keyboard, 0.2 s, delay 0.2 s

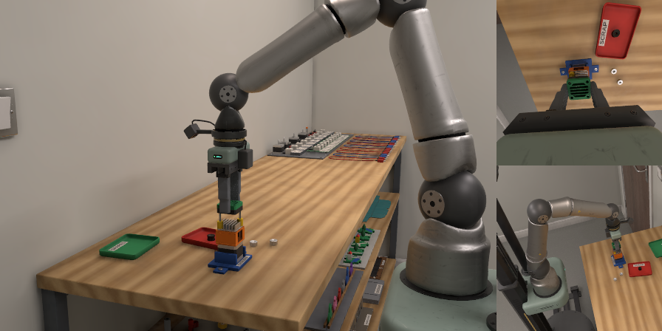R -38 286 1024, 0 100 0, 36 0 93, 41. Camera 414, 0 20 98, 100 0 0

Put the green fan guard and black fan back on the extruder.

> f6 x10
